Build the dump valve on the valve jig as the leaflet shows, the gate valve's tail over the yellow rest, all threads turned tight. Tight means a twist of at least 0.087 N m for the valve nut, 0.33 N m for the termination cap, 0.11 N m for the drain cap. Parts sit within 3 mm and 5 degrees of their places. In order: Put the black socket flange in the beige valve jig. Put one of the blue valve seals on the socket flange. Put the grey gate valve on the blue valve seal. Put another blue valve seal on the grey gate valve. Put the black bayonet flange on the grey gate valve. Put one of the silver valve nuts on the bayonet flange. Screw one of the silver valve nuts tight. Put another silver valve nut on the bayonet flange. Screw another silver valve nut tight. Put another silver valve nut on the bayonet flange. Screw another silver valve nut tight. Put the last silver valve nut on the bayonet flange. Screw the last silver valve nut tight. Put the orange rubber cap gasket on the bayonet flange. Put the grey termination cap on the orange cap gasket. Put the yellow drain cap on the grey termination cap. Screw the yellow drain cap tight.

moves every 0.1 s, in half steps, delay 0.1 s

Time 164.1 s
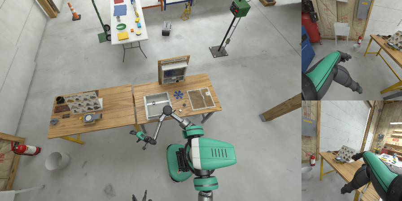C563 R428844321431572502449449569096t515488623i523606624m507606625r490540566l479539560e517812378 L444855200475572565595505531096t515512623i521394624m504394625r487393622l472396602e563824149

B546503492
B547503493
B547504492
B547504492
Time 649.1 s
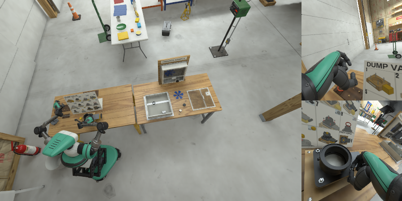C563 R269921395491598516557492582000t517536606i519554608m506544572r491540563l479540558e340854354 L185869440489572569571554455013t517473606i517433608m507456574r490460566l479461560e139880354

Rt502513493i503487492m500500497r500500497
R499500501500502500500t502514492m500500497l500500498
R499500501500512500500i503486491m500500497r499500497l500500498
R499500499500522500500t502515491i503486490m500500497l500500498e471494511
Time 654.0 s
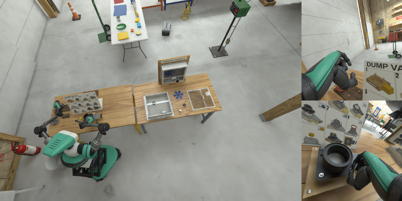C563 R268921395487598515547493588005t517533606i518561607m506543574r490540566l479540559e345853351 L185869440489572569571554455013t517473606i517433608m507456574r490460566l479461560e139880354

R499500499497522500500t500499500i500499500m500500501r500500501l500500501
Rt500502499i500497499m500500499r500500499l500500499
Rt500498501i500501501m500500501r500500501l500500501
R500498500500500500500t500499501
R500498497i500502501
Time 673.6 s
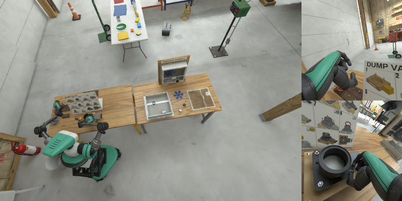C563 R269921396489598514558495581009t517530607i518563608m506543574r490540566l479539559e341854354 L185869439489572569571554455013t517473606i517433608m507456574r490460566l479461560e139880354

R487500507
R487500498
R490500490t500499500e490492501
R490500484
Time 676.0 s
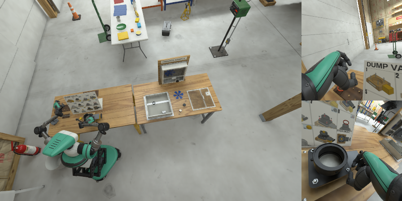C563 R272921394489598514558495581008t518531606i518563608m507543574r490540566l479539559e344854352 L185869440489572569571554455013t517473606i517433608m507456574r490460566l479461560e139880354

R487500507
R487500507t500500501
hold
hold
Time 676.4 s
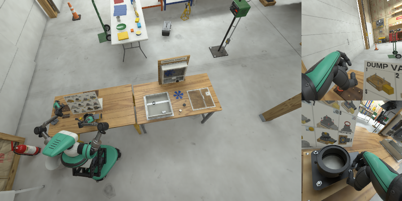C563 R270921396489598514558495581007t517531605i518563608m507543574r490540566l479539559e342854353 L185869439489572569571554455013t517473606i517433608m507456574r490460566l479461560e139880354

Rt501499502
hold
R499502501
R496504504t501499502
R491504508e487494504
R487504510
R486504508t502498502
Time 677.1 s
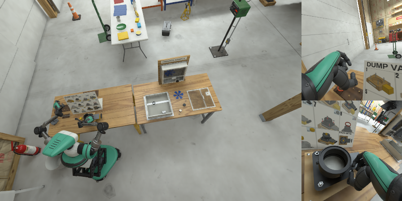C563 R269920396489598514558495581007t516532606i518563608m507543574r490540566l479539559e341853354 L185869439489572569571554455013t517473606i517433608m507456574r490460566l479461560e139880354

R487504501
R489502491
R489498483t500500499
R491498481
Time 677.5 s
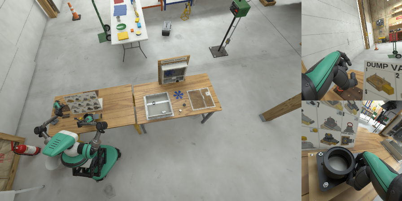C563 R266921396489598514558495581008t518530607i518563608m507543574r490540566l478539559e337853355 L185869440489572568571554455013t517473606i517433608m507456574r490460566l479461560e139880354

R498500486t499501499
R507500490
R513500493
R513500493
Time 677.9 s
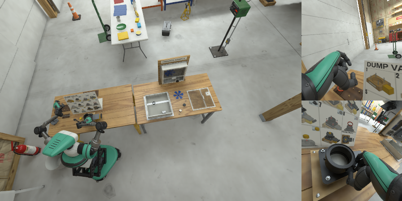C563 R265921394489598514558495581008t518531606i518563608m507543574r490540566l479539559e338853355 L185869440489572569571554455013t517473606i517433608m507456574r490460566l479461560e139880354

R512500492i499500500
R512500492
hold
hold
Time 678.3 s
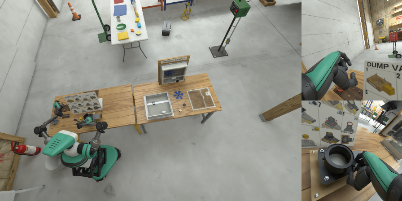C563 R267921394489598514558495581008t517531606i518565608m507543574r490540566l479539559e339853354 L184870440489572568571554455013t517473606i517433608m507456574r490460566l479461560e139880354

Ri500497499
hold
R502500496i500497499
R506500492i500496499
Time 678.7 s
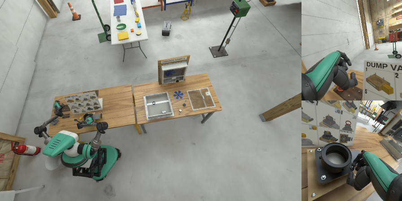C563 R268921393489598514559495581008t517531606i517565608m507543574r490540566l479539559e340853354 L185869440489572569571554455013t517473606i517433608m507456574r490460566l479461560e140880354

R512500489
R513498493
R513498502
R514500512i499500500
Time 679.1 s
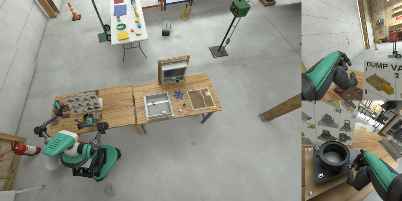C563 R270921392489598514558495581007t517531606i518562607m507543574r490540566l479539559e342853353 L185869440489572569571554455013t517473606i517433608m507456574r490460566l479461560e139880354

R512500516i500501500
R508500514
R500498511i500501500
R491498508
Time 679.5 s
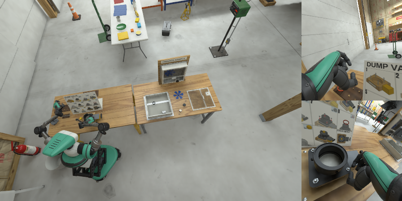C563 R272921394489598514558495581007t517531606i518562607m507543574r490540566l479539559e344854352 L185869440489572569571554455013t517473606i517433608m507456574r490460566l479461560e139880354

R487498507
R487500507
Rt502500500e491494503
hold
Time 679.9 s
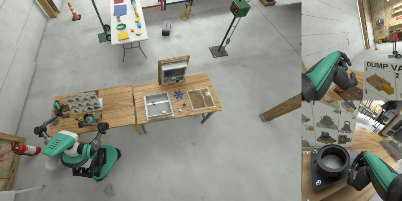C563 R269921396489598514558495581007t517531607i518563608m507543574r490540566l479539559e341853353 L185869439489572569571554455013t517473606i517433608m507456574r490460566l479461560e139880354

hold
hold
R497500506
R491500508t501500499
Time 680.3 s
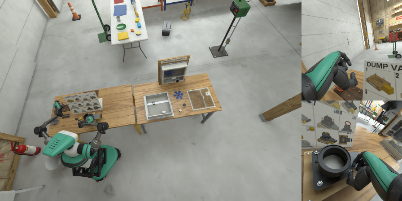C563 R269921396489598514558495581008t517530607i518563608m507543574r490540566l479539559e341853353 L185869439489572569571554455013t517473606i517433608m507456574r490460566l479461560e139880354

R488500511t501501499
R487500507
R487500498
R488498490
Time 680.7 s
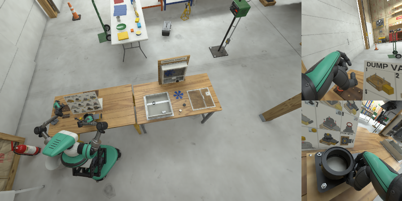C563 R267921397489598514558495581007t518531606i518563608m507543574r490540566l479539559e338853355 L185869440489572568571554455013t517473606i517433608m507456574r490460566l479461560e139880354

R489498486t499500500
R490500484
R498500486
R506500489
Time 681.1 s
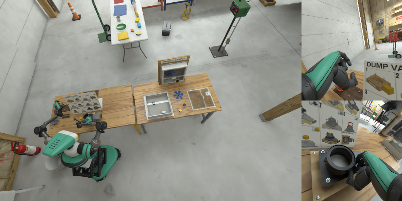C563 R265921395489598514558495581007t517531606i518563608m507543574r490540566l479539559e337853355 L185869440489572569571554455013t517473606i517433608m507456574r490460566l479461560e139880354

R513498490
R514500492
R514500492
hold
